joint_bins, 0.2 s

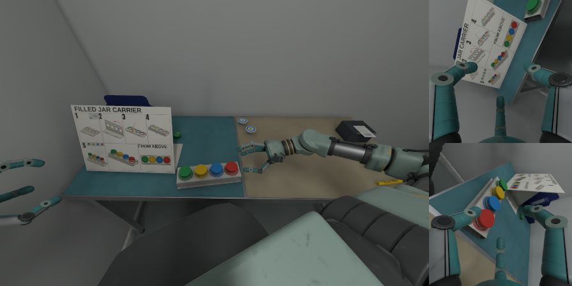R joints -32 79 10 117 154 -44 -12, 376 -289 125, 39 83 -39, 88 -21 43, 80, tips 0 -47 147, 44 25 147, -40 24 147. L joints 57 94 -51 137 102 -44 78, 418 285 267, 62 -53 -57, -78 -47 -41, 90, tips 0 53 147, 46 -27 146, -46 -27 147. Torso joints 348. Base. Head -24 46. Camera 96 -33 583, 63 -28 -72, -41 -91 0

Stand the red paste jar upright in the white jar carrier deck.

107 110 179 126 122 90 165 144 128 128 128 128 128 128 128 128 128 128 128 128 128 127 129 128 162 128 128 128 128 128 128 128 128 128 129 128 128 128 128 128
